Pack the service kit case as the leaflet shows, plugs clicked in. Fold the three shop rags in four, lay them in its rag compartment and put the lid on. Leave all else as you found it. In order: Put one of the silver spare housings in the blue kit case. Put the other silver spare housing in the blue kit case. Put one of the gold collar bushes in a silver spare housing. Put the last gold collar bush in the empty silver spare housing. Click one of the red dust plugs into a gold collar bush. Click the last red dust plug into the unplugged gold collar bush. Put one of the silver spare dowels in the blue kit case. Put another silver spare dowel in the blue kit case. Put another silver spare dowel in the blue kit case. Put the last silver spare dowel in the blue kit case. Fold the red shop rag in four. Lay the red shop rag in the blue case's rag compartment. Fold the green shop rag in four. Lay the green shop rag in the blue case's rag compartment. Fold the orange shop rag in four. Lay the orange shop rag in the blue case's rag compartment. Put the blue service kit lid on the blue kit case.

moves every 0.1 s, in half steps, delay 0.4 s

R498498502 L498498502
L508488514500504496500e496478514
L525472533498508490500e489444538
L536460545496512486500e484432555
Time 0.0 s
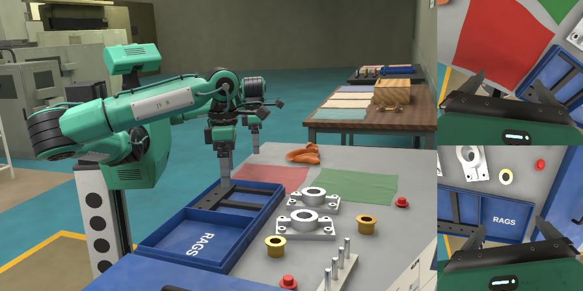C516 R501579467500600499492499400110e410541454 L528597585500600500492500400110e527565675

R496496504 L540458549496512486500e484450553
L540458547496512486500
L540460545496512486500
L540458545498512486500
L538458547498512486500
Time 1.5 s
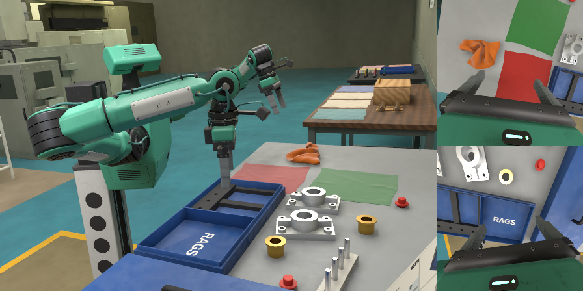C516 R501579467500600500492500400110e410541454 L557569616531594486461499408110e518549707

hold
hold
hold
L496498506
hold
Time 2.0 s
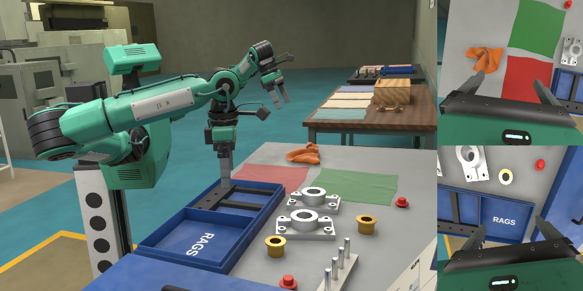C516 R501579467500600500492500400110e410541454 L559566618534593485458500409110e516549711

hold
hold
L495506536500500502500
L493516572
L493520586500500504500
L493518584502500504500
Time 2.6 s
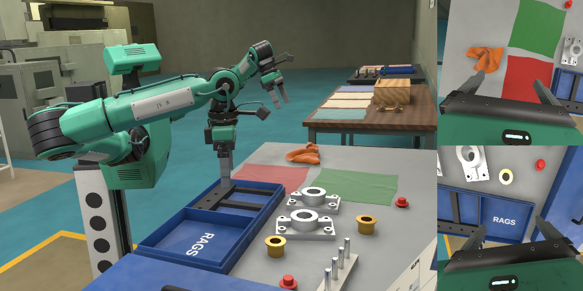C516 R501579467500600500492500400110e410541454 L559566619534593485459500409110e516549711

L493518582502500504500e466518561
L493518580e464516557
L493520582502500504500
L493520584
L493520584502500504500
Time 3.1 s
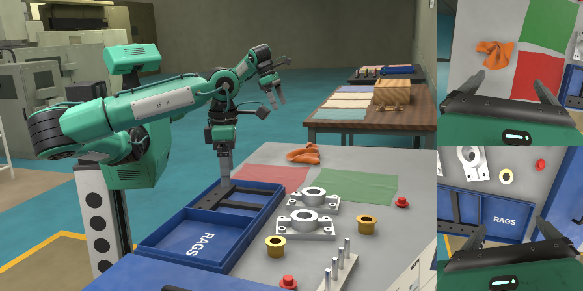C516 R501579467500600499492499400110e410541454 L558570636532594485459500409110e510554725

L493518584502500504500
L495518582
L493520582502500504500
L493520582
L493518582502500504500
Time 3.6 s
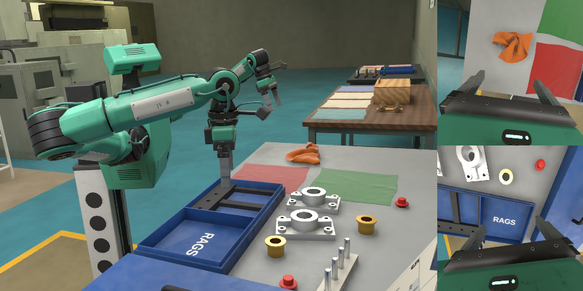C516 R501579467500600500492500400110e410541454 L557576658529595487458500409110e499560741

L493518582e451508536
L495518582502498502500e451508534
L493518580502498504500
L493518574
L496510548
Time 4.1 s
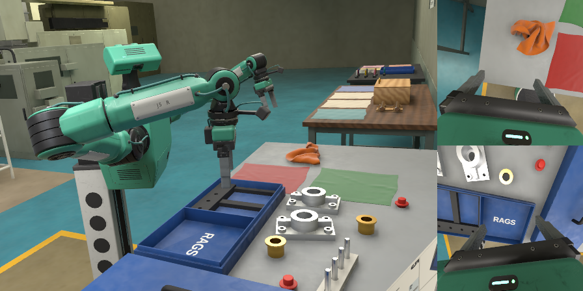C516 R501579467500600500492500400110e410541454 L556581681526596488458500409110e486566753

hold
hold
hold
hold
hold
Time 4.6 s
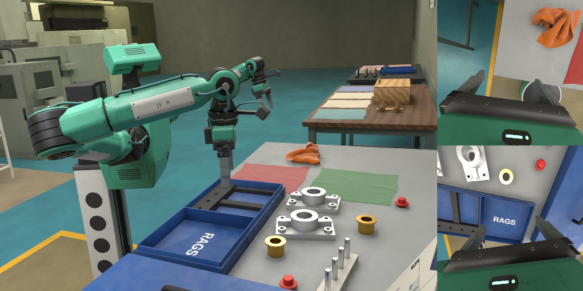C516 R501579467500600499492499400110e410541454 L555586700524596489459500409110e474569761

hold
L498498498
hold
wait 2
R498496500 L498496500
R498486500e502486502 L498486500e504488498
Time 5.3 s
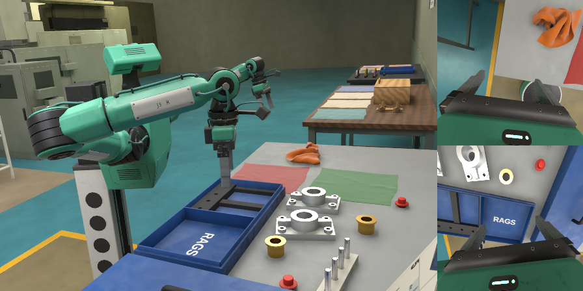C516 R501579467500600499492499400110e410541454 L555586700524597489459500409110e475569761

R496472502e502472500 L498474500e504472498
R496460502e502460500 L498462502e502460498
R496452500e502454502 L498452502e504456498
R498448500e504450504 L498446502e508458496
R498452500e504452502 L498450500e506458496
R498460500e502456500 L498460500e504458498
